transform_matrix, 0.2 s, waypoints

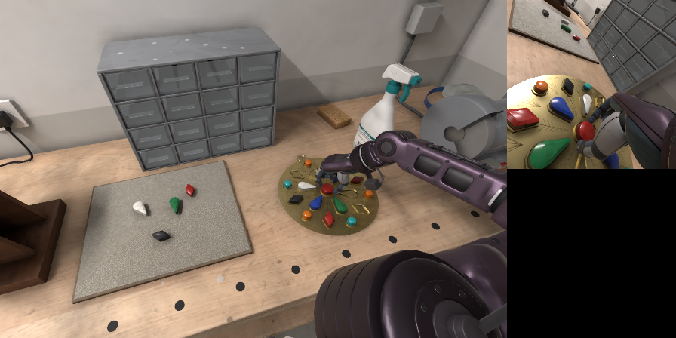R 282 -485 904, 0 0 -100, 98 22 0, 20, tips 12 16 104, 13 60 105, 6 38 52, -9 36 47, -18 35 43. Base. Head -43 46. Camera 108 -59 1406, 51 -47 -72, -68 -73 0
matrix: -0.218 0.976 -0.002 0.282 0.976 0.218 0.002 -0.485 0.002 -0.001 -1.000 0.904; gripper: 0.020; thumb: 0.012 0.016 0.104; index: 0.013 0.060 0.105; middle: 0.006 0.038 0.052; ring: -0.009 0.036 0.047; little: -0.018 0.035 0.043
base: 0.000 0.000 0.000
head: -0.751 0.805

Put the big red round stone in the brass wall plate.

matrix: -0.239 0.971 -0.001 0.290 0.971 0.239 0.002 -0.477 0.003 0.000 -1.000 0.924; gripper: 0.028; thumb: 0.012 0.012 0.104; index: 0.013 0.067 0.106; middle: 0.005 0.037 0.059; ring: -0.009 0.034 0.051; little: -0.018 0.033 0.046
head: -0.749 0.805
